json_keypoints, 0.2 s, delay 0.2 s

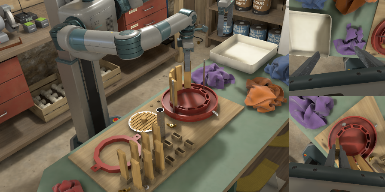R 590 24 172, 0 0 -100, 50 -86 0, 11. L 666 341 257, 0 0 -100, 0 -100 0, 128. Base. Camera 1143 -1193 967, -46 68 -58, 86 51 -9
{"right": {"points": [590.0, 23.7, 291.8, 582.3, 37.1, 171.8, 597.9, 10.2, 171.8]}, "left": {"points": [666.3, 340.8, 376.8, 666.1, 266.6, 256.9, 666.0, 414.6, 256.7]}, "base": [0.0, 0.0, 0.000]}

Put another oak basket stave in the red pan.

{"right": {"points": [589.9, 23.9, 286.1, 585.2, 32.5, 166.1, 595.3, 15.2, 166.1]}, "left": {"points": [666.4, 340.9, 376.7, 666.1, 266.7, 256.8, 666.1, 414.7, 256.6]}}
